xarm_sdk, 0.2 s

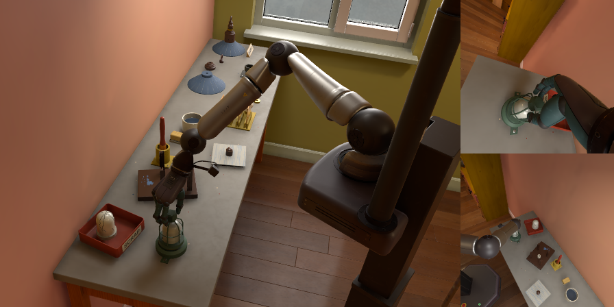R 474 282 138, 0 -1 -100, -6 100 -1, 43, tips 16 18 124, 24 76 125, 6 75 125, -10 41 60, -22 40 54. Base. Camera -238 965 1134, 48 -64 -61, -76 -64 7
arm.set_servo_cartesian([473.8, 281.7, 137.8, -179.5, -0.1, -176.8])
arm.set_gripper_position(377)
arm.move_thumb(15.6, 18.0, 124.3)
arm.move_index(23.7, 75.8, 125.0)
arm.move_middle(5.9, 75.3, 125.3)
arm.move_ring(-9.9, 41.1, 60.0)
arm.move_little(-21.6, 39.7, 54.4)
base.move(0.0, 0.0, 0.0)

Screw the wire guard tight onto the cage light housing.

arm.set_servo_cartesian([475.2, 280.1, 139.1, -180.0, 0.0, -143.8])
arm.set_gripper_position(365)
arm.move_thumb(15.4, 18.9, 124.3)
arm.move_index(23.3, 74.5, 125.0)
arm.move_middle(5.9, 75.1, 125.2)
arm.move_ring(-9.9, 41.1, 62.0)
arm.move_little(-20.6, 37.7, 57.4)
base.move(0.0, 0.1, 0.0)
